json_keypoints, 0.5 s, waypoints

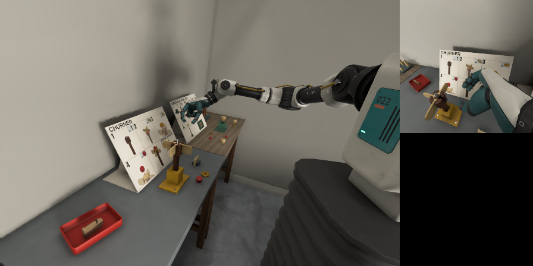R 494 -464 279, 17 61 -77, 96 -27 0, 33, tips 15 23 125, 24 71 125, 6 71 125, -10 40 66, -22 39 60. Base. Camera 404 360 563, 3 -92 -38, -99 -8 11
{"arm": {"points": [472.7, -538.0, 371.5, 468.3, -457.0, 279.1, 519.1, -471.5, 279.1], "thumb": [14.6, 23.2, 124.5], "index": [23.5, 70.6, 125.2], "middle": [6.3, 71.4, 124.9], "ring": [-10.0, 40.1, 66.0], "little": [-21.7, 38.8, 59.7]}, "base": [0.0, 0.0, 0.000]}

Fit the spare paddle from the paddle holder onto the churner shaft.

{"arm": {"points": [472.0, -538.6, 371.3, 467.6, -457.6, 279.0, 518.5, -472.1, 279.0], "thumb": [14.7, 23.0, 124.5], "ring": [-10.0, 40.1, 65.6], "little": [-21.5, 39.1, 59.2]}, "base": [-42.9, -70.6, 0.001]}
